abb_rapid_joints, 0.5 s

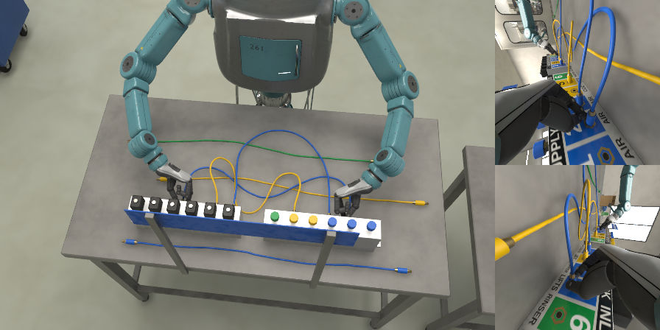R joints 45 42 -43 78 95 -43 -112, 611 -232 51, 75 9 -66, -12 99 0, 1, tips 20 37 123, 16 61 125, 7 45 62. L joints 35 40 -24 81 86 -47 -111, 612 279 61, 79 -1 -62, 0 100 -2, 0, tips 11 -49 119, 22 -43 123, 6 -45 65. Torso joints 356. Base. Camera 1147 112 1427, -45 -10 -89, -13 99 -4
T_ROB_R: MoveAbsJ [45.1,42.0,-42.7,77.8,94.7,-43.4,-111.7], vmax, fine, tool0;
T_ROB_R: g_MoveTo 0.7;
T_ROB_R: Set_thumb [19.7,37.2,123.4];
T_ROB_R: Set_index [16.2,60.6,125.2];
T_ROB_R: Set_middle [6.6,45.1,62.2];
T_ROB_L: MoveAbsJ [34.7,39.8,-24.1,80.5,85.6,-47.2,-110.6], vmax, fine, tool0;
T_ROB_L: g_MoveTo 0.0;
T_ROB_L: Set_thumb [11.0,-48.9,119.3];
T_ROB_L: Set_index [21.6,-43.1,123.1];
T_ROB_L: Set_middle [6.4,-44.7,65.1];
Set_torso [355.6];
Set_base [0.0,0.0,0.0];

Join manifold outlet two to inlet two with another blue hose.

T_ROB_R: MoveAbsJ [45.6,41.1,-42.7,76.4,94.7,-43.4,-112.4], vmax, fine, tool0;
T_ROB_R: g_MoveTo 0.0;
T_ROB_R: Set_thumb [19.0,67.4,108.8];
T_ROB_R: Set_index [21.8,29.0,109.0];
T_ROB_R: Set_middle [6.6,45.2,62.2];
T_ROB_L: MoveAbsJ [33.4,40.4,-23.8,81.4,85.6,-46.9,-110.5], vmax, fine, tool0;
T_ROB_L: g_MoveTo 14.2;
T_ROB_L: Set_thumb [13.9,-25.1,123.3];
T_ROB_L: Set_index [18.2,-66.8,126.9];
T_ROB_L: Set_middle [6.4,-43.2,74.5];
Set_base [0.2,0.0,0.0];
